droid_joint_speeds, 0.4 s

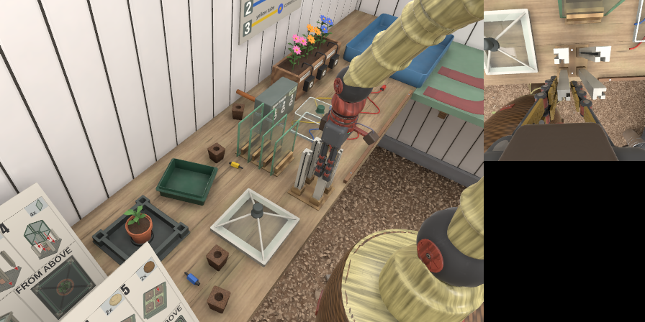R joints 50 -6 36 118 2 32 -37, 301 -294 152, 0 0 -100, -25 -97 0, 28. Torso joints 253. Camera 290 434 879, 23 -65 -72, -92 -38 5

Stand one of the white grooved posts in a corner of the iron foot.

[0.00, 0.00, 0.00, 0.00, 0.00, 0.00, 0.00, 0.90, 0.000]
